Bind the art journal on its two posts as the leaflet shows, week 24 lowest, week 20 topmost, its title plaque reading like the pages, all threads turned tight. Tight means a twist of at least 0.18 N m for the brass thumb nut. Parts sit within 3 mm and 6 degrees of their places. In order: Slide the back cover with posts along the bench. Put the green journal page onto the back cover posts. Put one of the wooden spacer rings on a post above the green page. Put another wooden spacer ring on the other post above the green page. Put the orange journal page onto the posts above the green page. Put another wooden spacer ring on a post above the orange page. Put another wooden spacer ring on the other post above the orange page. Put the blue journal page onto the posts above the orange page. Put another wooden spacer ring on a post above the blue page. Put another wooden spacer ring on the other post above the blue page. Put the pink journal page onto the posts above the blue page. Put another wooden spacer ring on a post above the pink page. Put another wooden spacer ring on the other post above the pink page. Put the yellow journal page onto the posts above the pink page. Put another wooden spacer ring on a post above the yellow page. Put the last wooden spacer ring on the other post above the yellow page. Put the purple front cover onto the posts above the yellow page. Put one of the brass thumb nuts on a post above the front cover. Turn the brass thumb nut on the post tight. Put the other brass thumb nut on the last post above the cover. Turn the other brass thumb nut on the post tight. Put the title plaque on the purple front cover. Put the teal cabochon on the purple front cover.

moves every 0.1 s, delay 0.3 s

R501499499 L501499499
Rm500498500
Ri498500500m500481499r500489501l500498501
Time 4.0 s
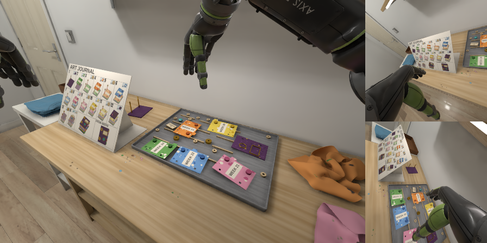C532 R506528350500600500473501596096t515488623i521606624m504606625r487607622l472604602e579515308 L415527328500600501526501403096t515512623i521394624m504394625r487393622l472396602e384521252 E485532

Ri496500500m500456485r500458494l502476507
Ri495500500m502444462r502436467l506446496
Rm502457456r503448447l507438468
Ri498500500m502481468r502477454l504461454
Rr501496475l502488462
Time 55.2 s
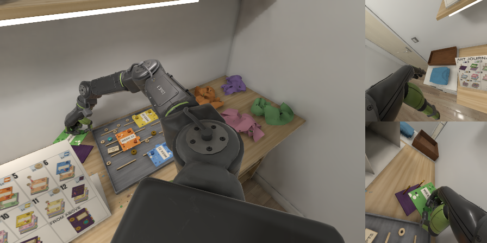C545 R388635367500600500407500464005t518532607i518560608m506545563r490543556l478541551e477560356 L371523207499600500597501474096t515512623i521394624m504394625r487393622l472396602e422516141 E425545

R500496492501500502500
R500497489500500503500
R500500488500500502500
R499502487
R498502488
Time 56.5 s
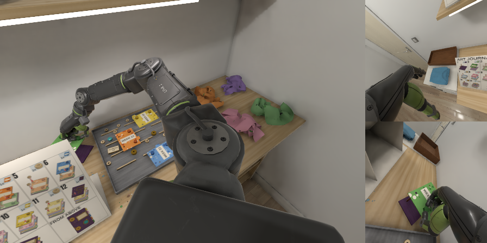C545 R387636359497600501407498464005t518532607i518560608m506545563r490543556l478541551e479559357 L371523207499600500597501474096t515512623i521394624m504394625r487393622l472396602e422516141 E425545

R501500499
R501501499
R501501499
R501501499
R500501499
R500501499
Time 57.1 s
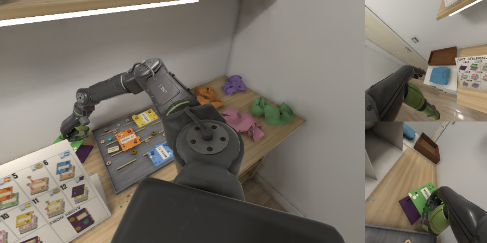C545 R387637359497600501407498464005t518532607i518560608m506545563r490543556l478541551e479559357 L371523207499600500597501474096t515512623i521394624m504394625r487393622l472396602e422516141 E425545

R501501499
hold
hold
hold
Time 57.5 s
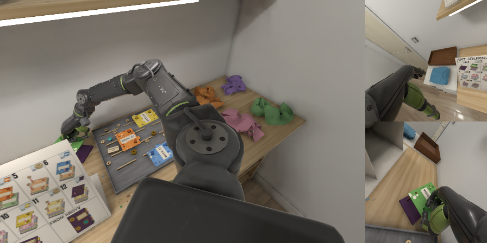C545 R387638359497600501407498464005t518532607i518560608m506545563r490543556l478541551e478560357 L371523207499600500597501474096t515512623i521394624m504394625r487393622l472396602e422516141 E425545

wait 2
R501501500
R501505500
R501508500
R500510499
R500512499
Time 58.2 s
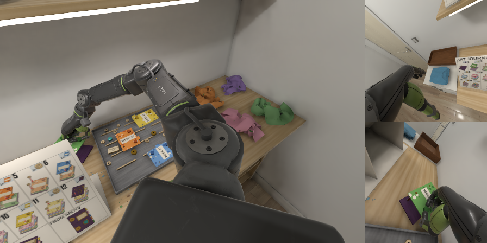C545 R387639360497600501407498464005t518532607i518560608m506545563r490543556l478541551e478561357 L371523207499600500597501474096t515512623i521394624m504394625r487393622l472396602e422516141 E425545

R501515499e493508496
R501515499
R501514500
R501513499
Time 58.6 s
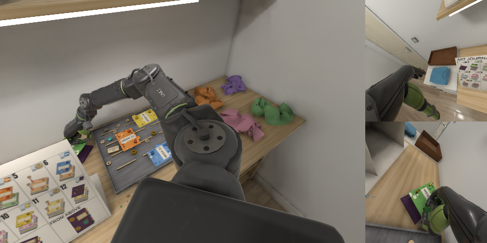C545 R387644360497600500407498464005t518532607i518560608m506545563r490543556l478541551e476564355 L371523207499600500597501474096t515512623i521394624m504394625r487393622l472396602e422516141 E425545

R501513499
R500509499
R501505499t500507497i501492496
R501501499t500502499i500497499
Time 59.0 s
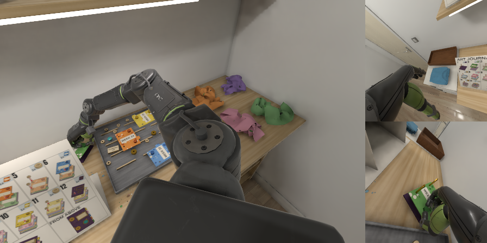C545 R387651360497600500407498464005t518532607i518560608m506545563r490543556l478541551e475568354 L371522207499600500597501474096t515512623i521394624m504394625r487393622l472396602e422516141 E425545

Rt500499500i500501500
Rt500497500i500503500
Rt500495501i500504500
hold
